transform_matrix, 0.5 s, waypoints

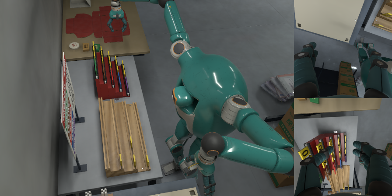R 241 -688 1088, -1 0 -100, -97 24 1, 50, tips 0 -34 146, 12 33 146, -12 33 147. L 332 407 1155, 0 0 -100, 0 -100 0, 126, tips 0 75 145, 12 -74 147, -12 -74 147. Base. Camera 717 689 2083, -30 -58 -76, -90 42 4
right matrix: -0.239 -0.971 -0.009 0.241 -0.971 0.239 0.004 -0.688 -0.002 0.009 -1.000 1.088; gripper: 0.050; thumb: 0.000 -0.034 0.146; index: 0.012 0.033 0.146; middle: -0.012 0.033 0.147
left matrix: 1.000 0.001 0.005 0.332 0.001 -1.000 0.000 0.407 0.005 0.000 -1.000 1.155; gripper: 0.126; thumb: 0.000 0.075 0.145; index: 0.012 -0.074 0.147; middle: -0.012 -0.074 0.147
base: 0.000 0.000 0.000

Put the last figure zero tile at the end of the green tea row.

done
